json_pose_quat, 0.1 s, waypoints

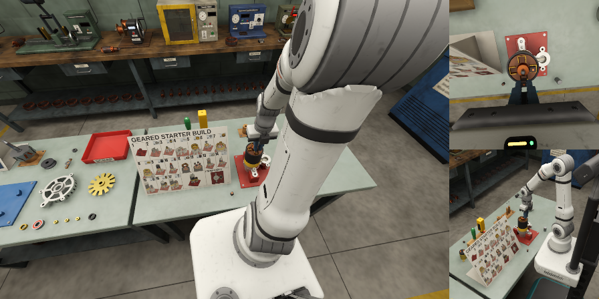R 371 -114 228, 0 0 -100, -12 -99 0, 11. Base. Head -15 53. Camera -5 131 782, 58 -15 -80, -26 -97 0
{"arm": {"position": [0.371, -0.114, 0.228], "rotation": [0.001, 0.998, -0.062, 0.003], "gripper": 0.011}, "base": [0.000, 0.000, 0.000], "head": [-0.261, 0.926]}

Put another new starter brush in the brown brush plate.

{"arm": {"position": [0.371, -0.113, 0.215], "rotation": [0.000, 0.999, -0.053, -0.001], "gripper": 0.000}, "head": [-0.259, 0.925]}
